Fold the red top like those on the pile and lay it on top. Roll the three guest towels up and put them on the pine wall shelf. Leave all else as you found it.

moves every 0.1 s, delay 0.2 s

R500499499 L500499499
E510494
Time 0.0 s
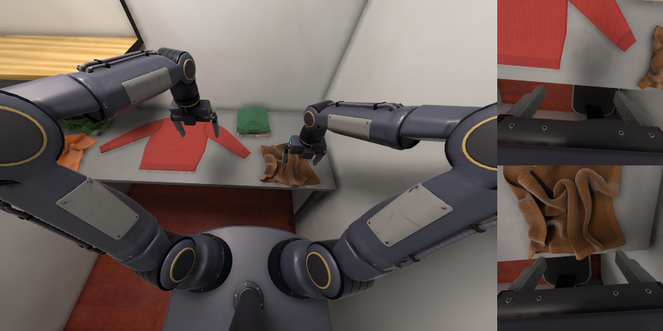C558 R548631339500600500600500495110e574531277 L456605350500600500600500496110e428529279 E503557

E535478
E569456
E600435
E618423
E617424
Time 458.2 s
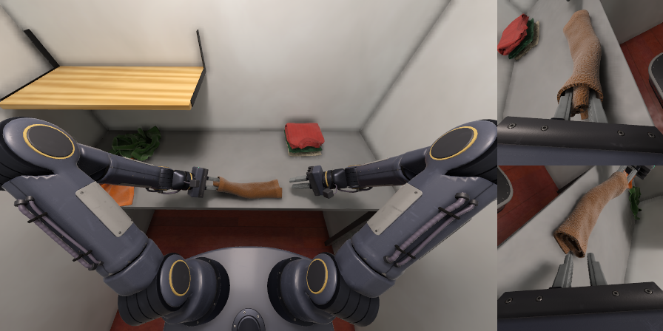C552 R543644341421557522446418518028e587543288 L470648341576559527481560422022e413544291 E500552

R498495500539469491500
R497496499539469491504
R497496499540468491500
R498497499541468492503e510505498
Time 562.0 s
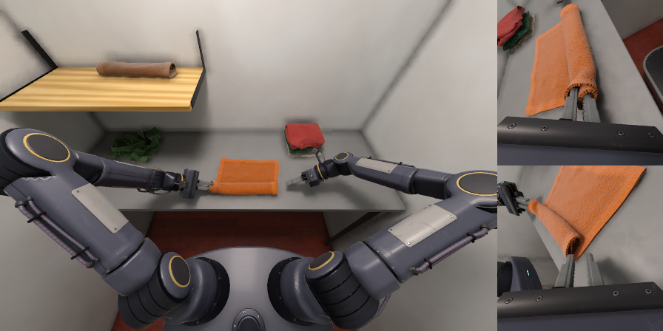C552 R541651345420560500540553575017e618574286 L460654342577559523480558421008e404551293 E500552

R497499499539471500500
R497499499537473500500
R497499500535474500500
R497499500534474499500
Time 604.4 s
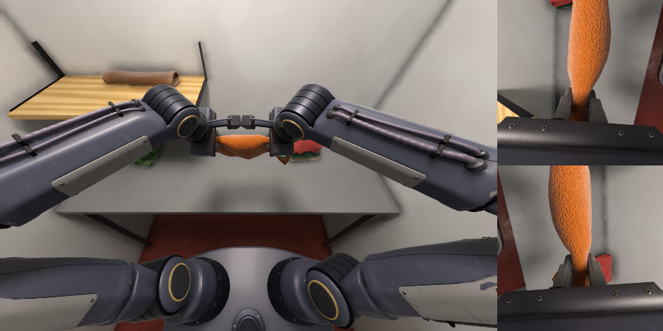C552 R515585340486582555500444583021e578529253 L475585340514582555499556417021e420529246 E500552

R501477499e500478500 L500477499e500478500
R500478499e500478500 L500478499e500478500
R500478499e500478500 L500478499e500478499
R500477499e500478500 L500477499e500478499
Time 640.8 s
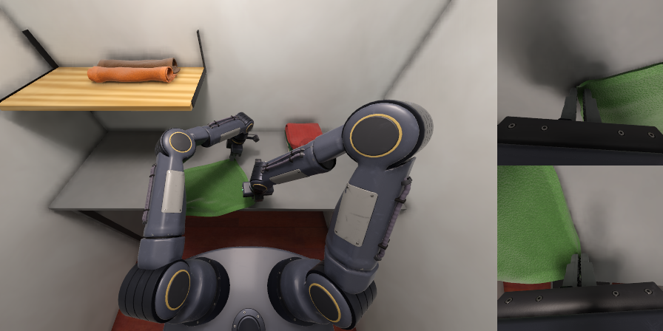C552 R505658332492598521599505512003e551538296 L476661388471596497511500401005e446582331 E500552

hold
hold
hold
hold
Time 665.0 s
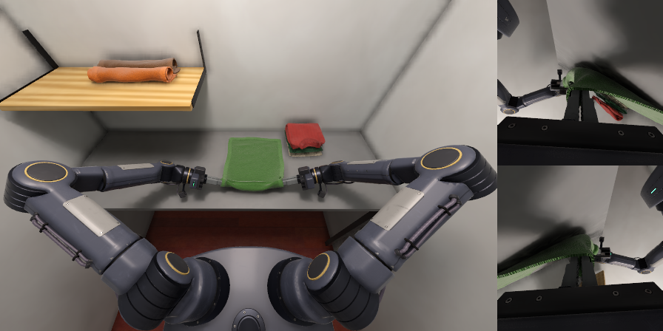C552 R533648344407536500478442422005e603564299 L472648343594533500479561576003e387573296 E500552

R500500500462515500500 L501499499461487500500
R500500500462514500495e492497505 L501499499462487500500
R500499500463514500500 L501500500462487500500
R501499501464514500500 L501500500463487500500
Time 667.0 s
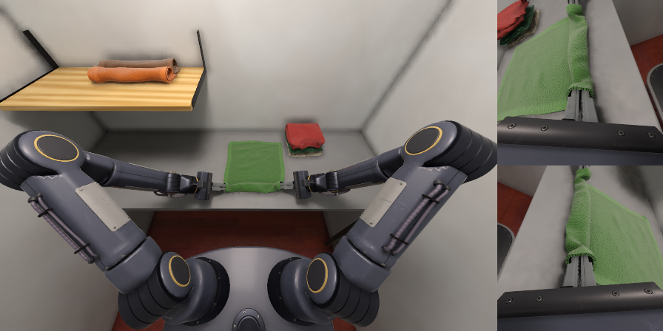C552 R533658345423559526489448585002e588552299 L473658343576559528491552415003e402556297 E500552

hold
hold
R501500499500500500511 L500500499499500500510
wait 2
R500499500
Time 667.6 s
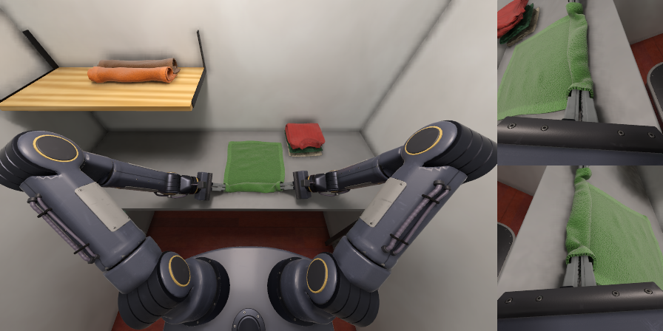C552 R533658344423559526489448585002e588552299 L473658343576559527490552415009e402556297 E500552

hold
hold
L500499499
hold
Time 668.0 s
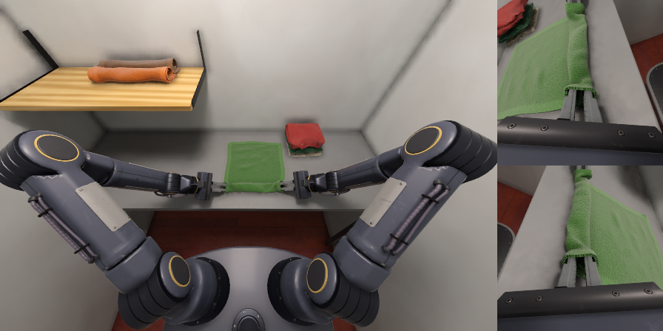C552 R533658345423559526489448585013e588552299 L473658343576559527490552415012e402556297 E500552

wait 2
R500499499 L500499499
hold
R501498499 L499498499501500500500
R503498499 L497498499
R506497499501499500500 L493497499501501500500
R510497498502498499500 L489497499502502501500
R514496498503497499500 L486496498502503501500
R518496497503497499500 L483496497503504501500
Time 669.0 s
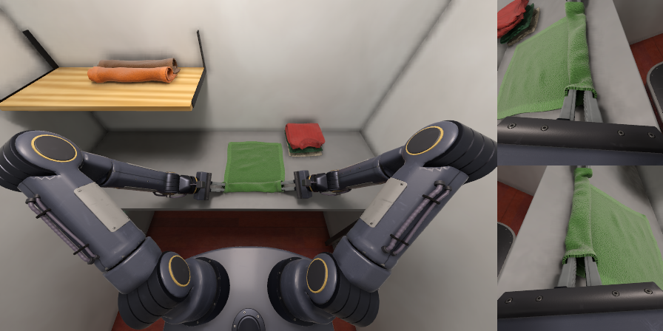C552 R535657344423559526488447584013e589551298 L471657343576559527489553416012e402555296 E500552

R520495498503497499500 L481496497503504501500
R521495498503496499500 L479495497503504501500e496497491
R517496498503496499500 L482496498503503501500
R509498498
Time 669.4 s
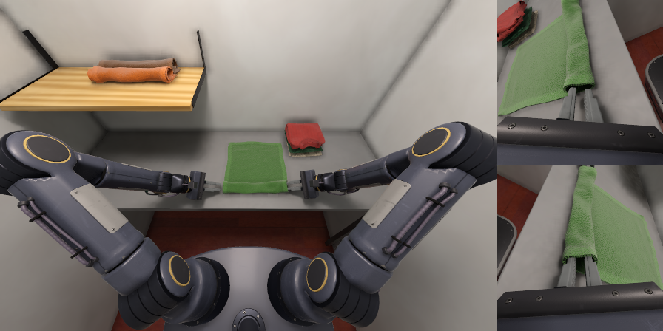C552 R543655344423559524483444581013e590550296 L463655342577559526484556419013e401552292 E500552

L498499499500501500500
hold
hold
hold
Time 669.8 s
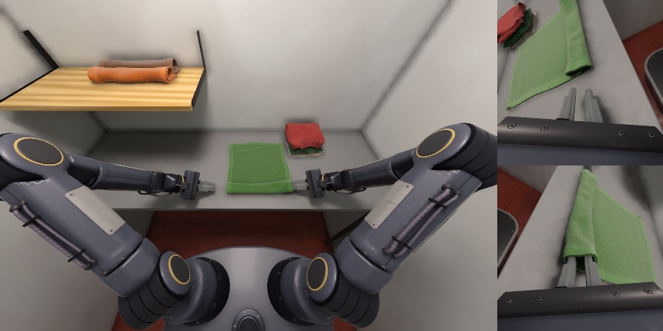C552 R546655344423559524481443580013e591550295 L461655342577559525482557420013e401552291 E500552

L502498500514513504500
L504496500529527508500
L505495500537534509500
L505495499536533508503
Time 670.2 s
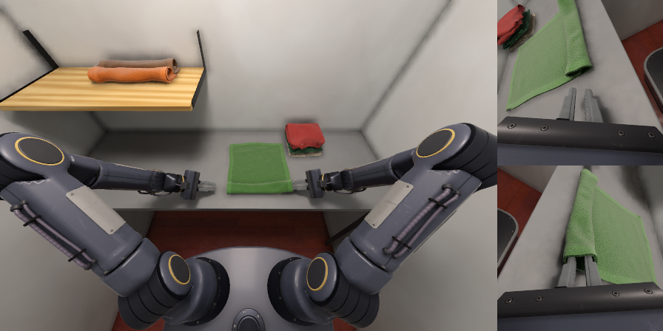C552 R545655344423559524481443580013e591550295 L462654342578558522466569437013e400553292 E500552

L505496499537533507500
L505496499537533507500e490509499
L504497500538532506500
L502497500538531506500
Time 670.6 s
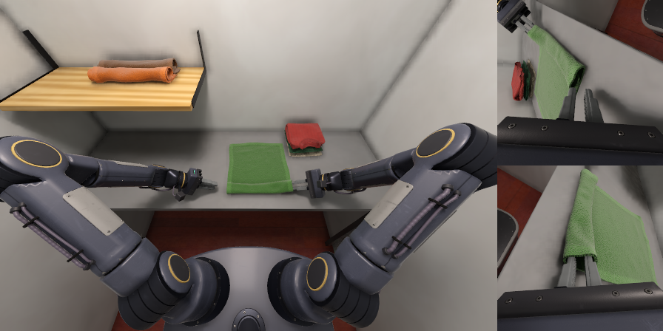C552 R545655344423559524481443580013e590550295 L464653342581558514442581500016e397556291 E500552

L502498499538531505500
L501499499539531505500
L501499500540531505500
L501499500541531505500e485514495
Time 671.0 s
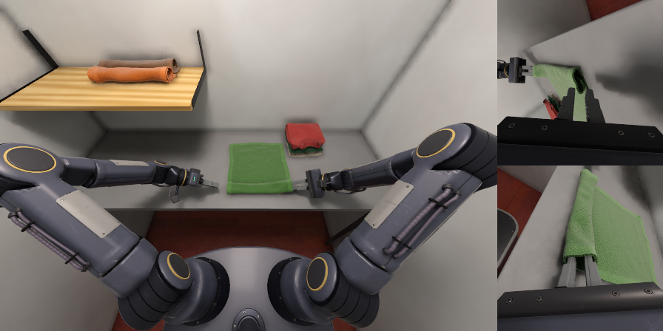C552 R545655344423559524481443580013e590550295 L464652342581557510448563557016e393559291 E500552

L501499500542532504500
L500499500542531504500
L501499499542531504500
L501499499543533504500
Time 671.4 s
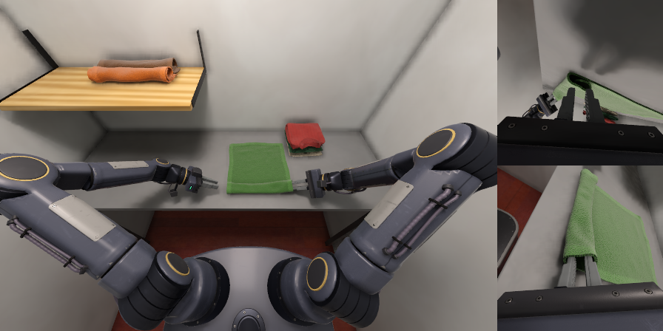C552 R546655344423559524481443580013e590550295 L465652343581558507481514597016e387565289 E500552

L500499499542533503500
L500499500543533503503
L500499500543532503500e485522495
L501499500542532503500
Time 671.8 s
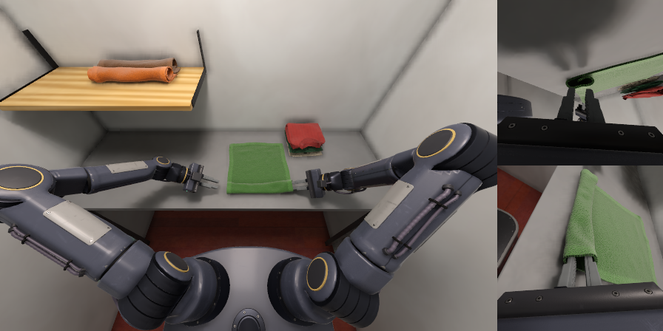C552 R546655344423559524481443580013e590550295 L465652343581558504532450580016e382571287 E500552

L500499500542532502500
L501499500543533502500
L501499500542532502500
L501499499541531502500
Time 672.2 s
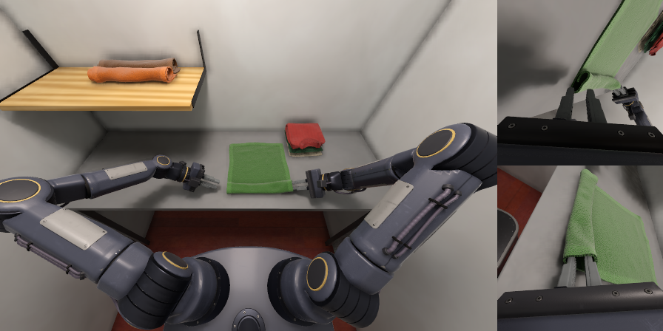C552 R546655344423559524481443580013e591550295 L465651343581559503557420517019e377581285 E500552

L500500499541531502500
L500500500541531501500e490529496
L500499500540531501500
L501499500539530501500
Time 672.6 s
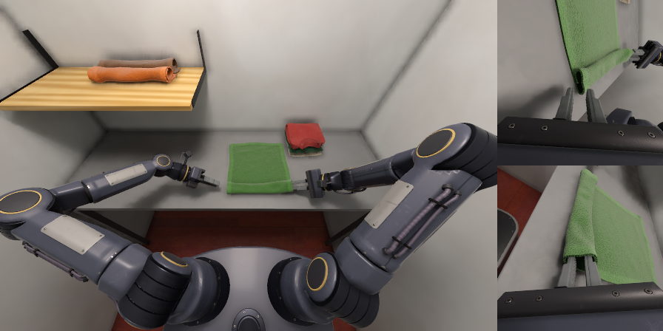C552 R546655344423559524481443580013e590550295 L465652343580559501551432447019e373591284 E500552

L501499500538529501500
L501499500537528501500e496528499
L501499500536528501500
L501500500535527500500
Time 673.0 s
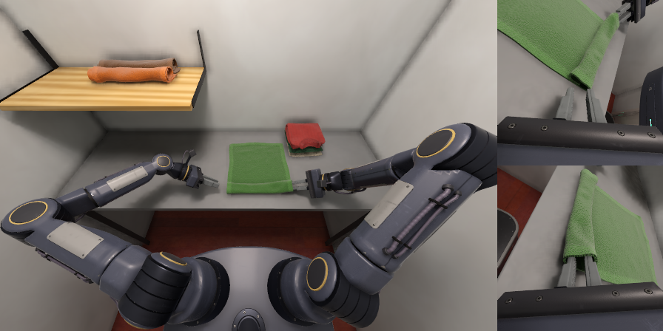C552 R546655344423559524481443580013e591550295 L465651344580560500520474405019e371602283 E500552

L501500500534525500500
L502500500532524500500
L503499500531524500500
L504500500530522500500e502524501
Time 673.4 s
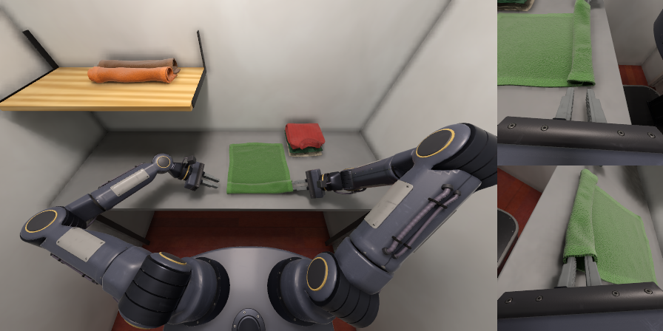C552 R546655344423559524481443580013e591550295 L466652344580560500483522404019e370612283 E500552

L505501500529521499500
L506502500529521499500
L507502500527520500500
L509503500527520500500
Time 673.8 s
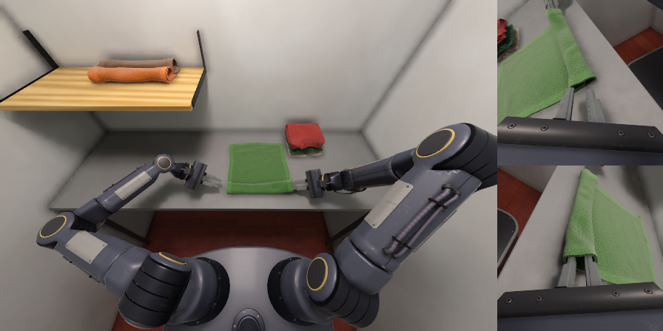C552 R546655344423559524481443580013e591550295 L467652345580560500458557430019e371621283 E500552

L509503500525519499500
L508503500523517499500
L505501500515510499500e505514503
hold
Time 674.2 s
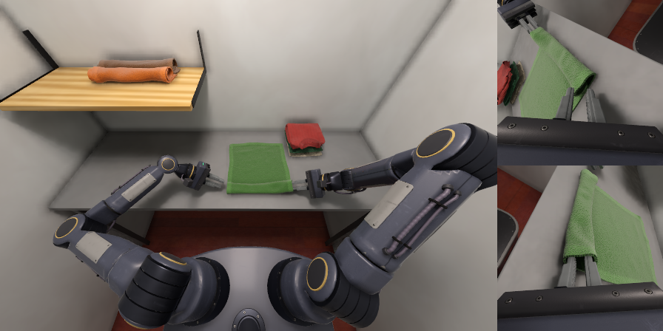C552 R546655344423559524481443580013e591550295 L470654345581559500445575463019e373628285 E500552

L500500499501500500500
L500500499
hold
L504500500
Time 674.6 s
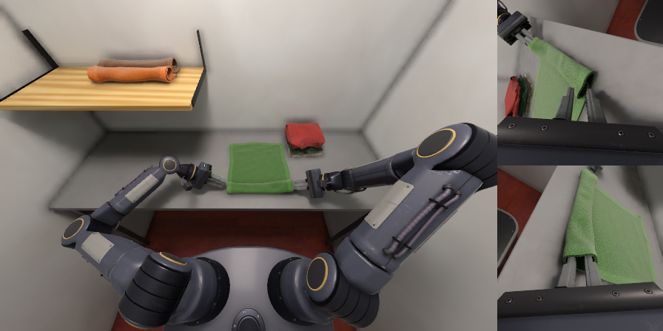C552 R546655344423559524481443580013e590550295 L471654345581559500443578474019e374630285 E500552

L508500501
L510501501
L510501501
L511501500499500500500
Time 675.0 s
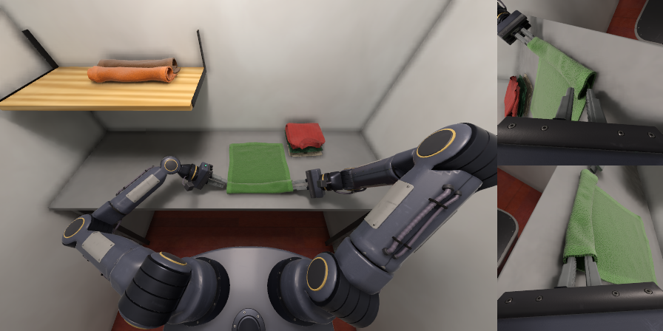C552 R546655344423559524481443580013e590550295 L474654346581559500443578474019e375630287 E500552

L512501499498499500500
L512501499495497500500
L511501499493495500500
L509501499492494500500
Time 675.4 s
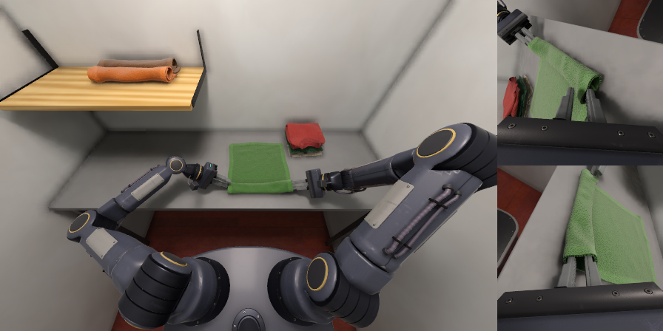C552 R546655344423559524481443580013e590550295 L478655346581559500444578472019e376629291 E500552

L507502499491493500500
L504501499491493500500
L501500499490493500500
L499500499491493500500e500498500
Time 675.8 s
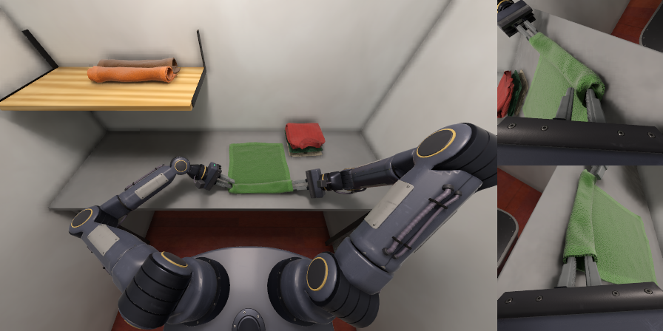C552 R546655344423559524481443580013e590550295 L482656346581559500447573456019e377627292 E500552

L499501500490492500496
L499501500489492500500
L499501500488491500500
L499500500487491500500
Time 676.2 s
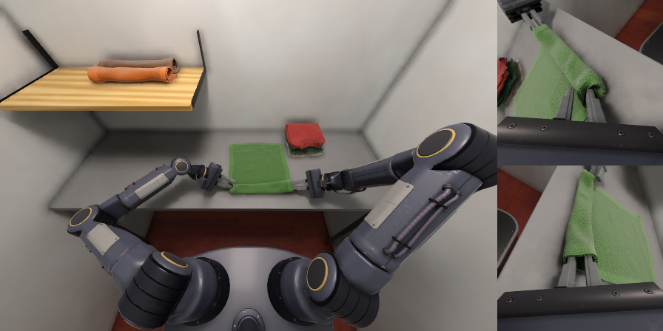C552 R546655344423559524481443580013e591550295 L481656346581559500452566442018e377626292 E500552

L499501500487491500493
L499501500487490500485
L499500500488491500500
L499500499492494500500
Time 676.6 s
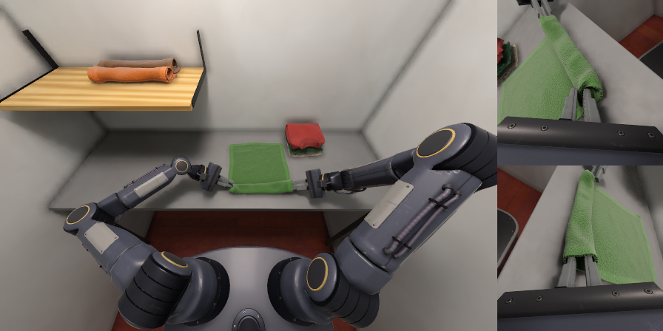C552 R546655344423559524481443580013e591550295 L481657346581559500461554425005e376623293 E500552

hold
L500499499
hold
hold
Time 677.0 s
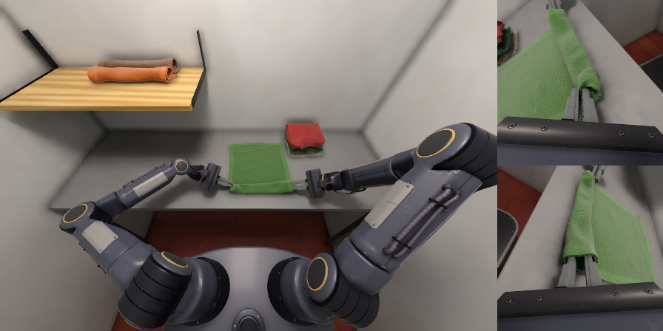C552 R546655344423559524481443580013e591550295 L481657346581558500467546418004e376622293 E500552

hold
R500502500
R500505501
R500505501
R500504502
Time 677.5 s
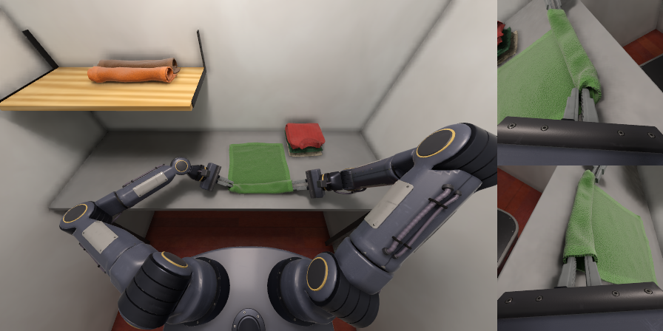C552 R545655344423559524481443580013e591551296 L481657346581559500467547418004e376622293 E500552

R500502504
R501501505
R501500505
R502500504
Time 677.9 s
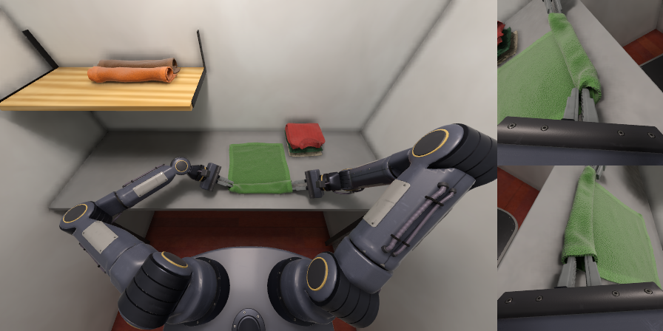C552 R545657345423559524481443580013e591552298 L481657346581559500466547418004e376622293 E500552

R504499503
R508499500501499500500
R511498499502498499500
R513498498503497499500
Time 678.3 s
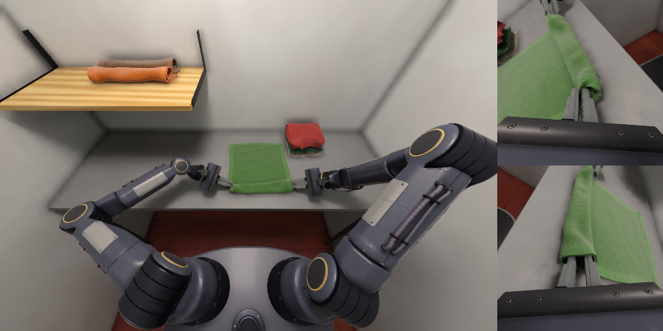C552 R547657347423559524481442579013e591553298 L481657346581558500466547418004e376622293 E500552

R512497498504496499500
R511497498506494499500
R509496498510490497500
R507495497516485496500
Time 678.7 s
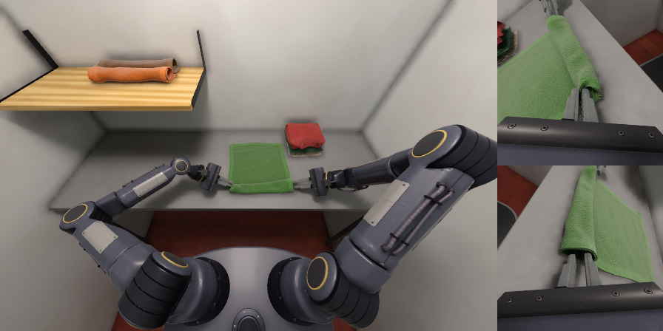C552 R552656347422559522475438575013e592553297 L481657346581558500466547418004e376622293 E500552

R506494498524478494500
R506493497532472493503e511503493
R505493497538467493500
R504493497541465493500
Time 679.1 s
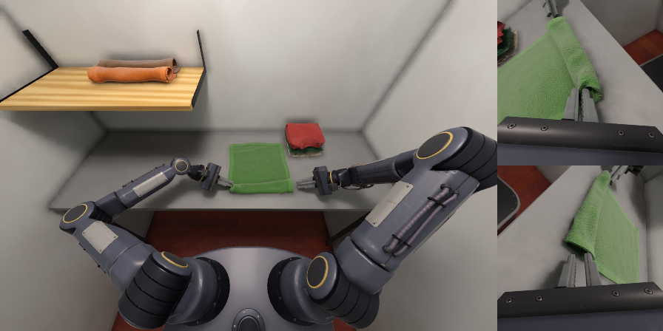C552 R555654346421558518452422541013e595553295 L481657346581558500466547418004e376622293 E500552

R502494497543464493500
R502496498541466493500
R501497499541467494500
R500498499539469495500
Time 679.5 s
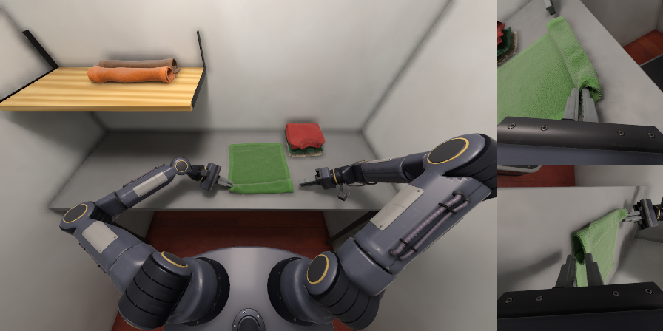C552 R556652345419557513441423476016e599555292 L481657346581558500466547418004e376622293 E500552

R500499499540470495500
R500499499540470495500
R500499499540469495500e512509494
R500499499541468496500
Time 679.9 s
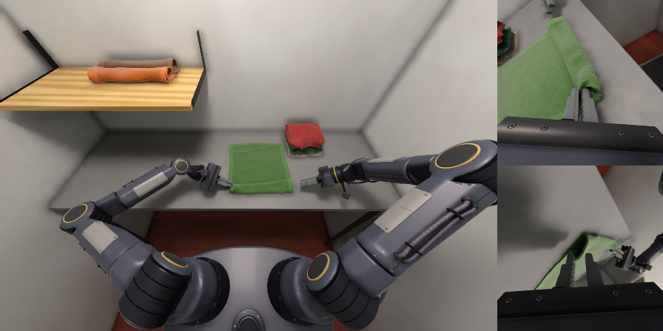C552 R556652345419558510460457419016e603557291 L480657346581558500466547418004e376622293 E500552

R500500499541469496500
R500499500542468496500
R500499500542468496500
R500499499543467497500
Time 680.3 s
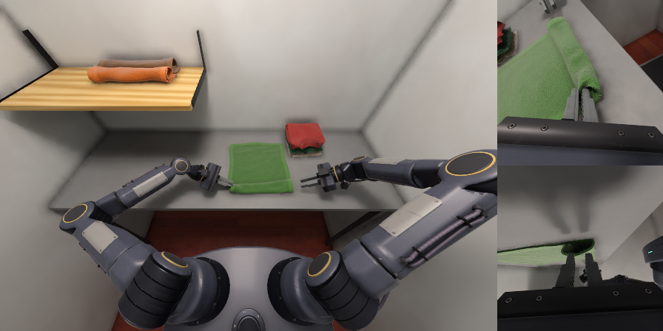C552 R556652345419558507501513401016e607560288 L480657346581559500466547418004e376622293 E500552

R499499499543467497500
R499499499543467497500
R499499499544467497500
R500499499543468498503e515516492
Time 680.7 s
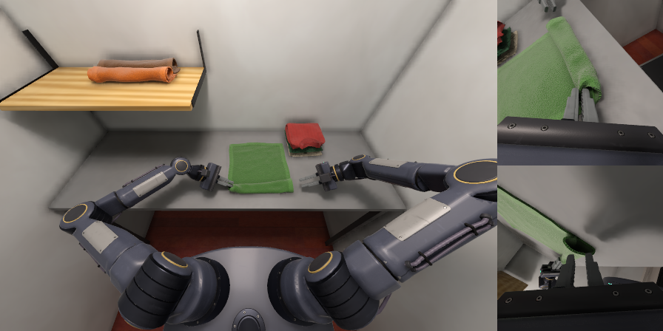C552 R556652345419559504547568444016e612564285 L480657346581559500466547418004e376622293 E500552

R500499499542468498500
R500500500542468498500
R500499500542468498500
R500499499541469498500
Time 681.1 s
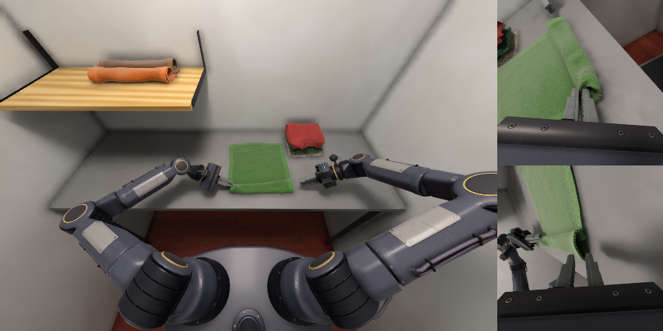C552 R556652345419559503559579517016e618571282 L480657346581559500466547418004e376622293 E500552

R499499499541469499500
R499500499539469499500
R499500499539470499500e512523494
R499499500538471499500 Le501502501
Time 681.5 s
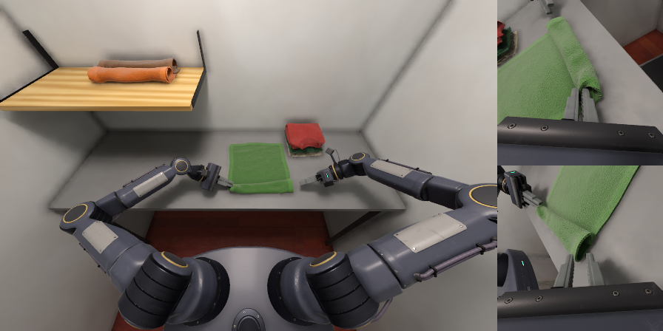C552 R556652346419559501542556572019e622578280 L480657346581559500466547418004e376622293 E500552

R500499499537472499500
R500499500536473499500
R499499499535474500500
R499499499533475500500
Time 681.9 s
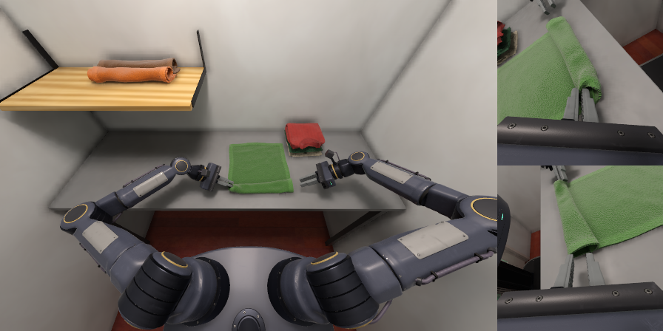C552 R556651346420560500506508600019e626586277 L480657346581559500466547418004e376622293 E500552

R499500499531477500500
R497500500530477500500
R495501500528478500500
R494502501528479500500
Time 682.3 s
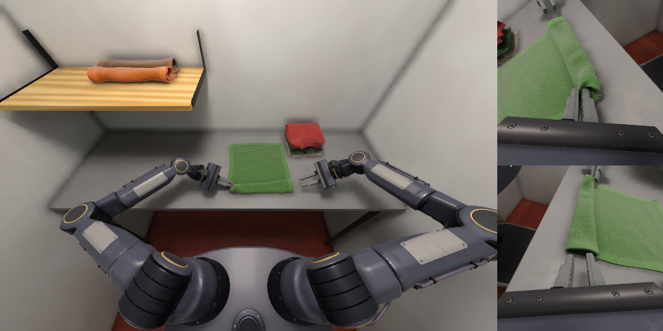C552 R555651346420560500469459586019e629594275 L480657346581559500466547418004e376622293 E500552

R493502500527480501500
R492502500526481501500
R492503500525482501500
R492503501524483501500
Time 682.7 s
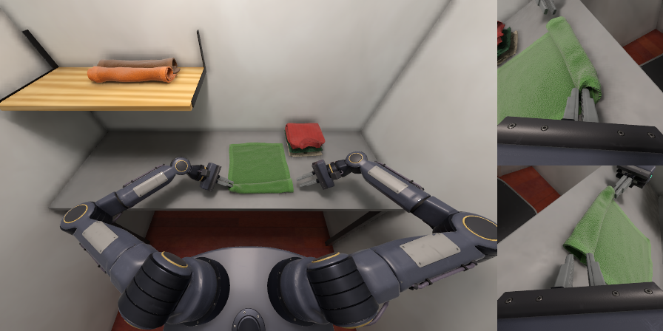C552 R553652346420559500451434557019e630603275 L480657346581559500466547418004e376622293 E500552

R495501500515489501500
R498500500506496500500
hold
R500499499500500500500
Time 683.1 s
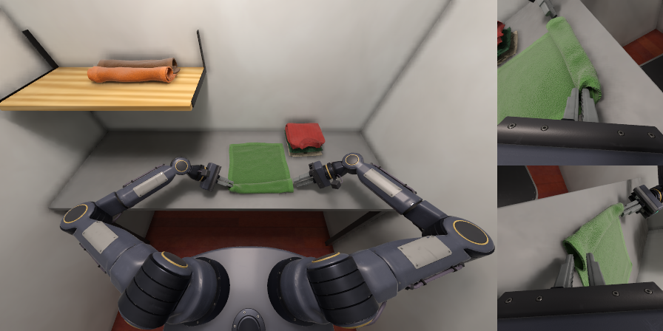C552 R551654347419559500443422526019e630608276 L480657346581559500466547418004e376622293 E500552

hold
R499499499
R496502501499501500500
R493504503498501500500
R491504504497502500500
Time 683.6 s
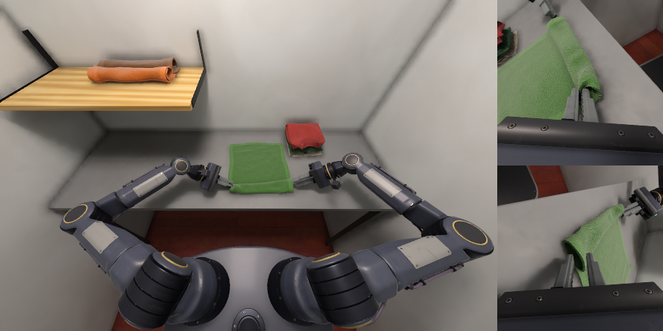C552 R550654347419559500444422527019e630609276 L480657346581559500466547418004e376622293 E500552

R491503503497503500500
R490502501496503500500
R489501500496503500500
R489500499495504500500
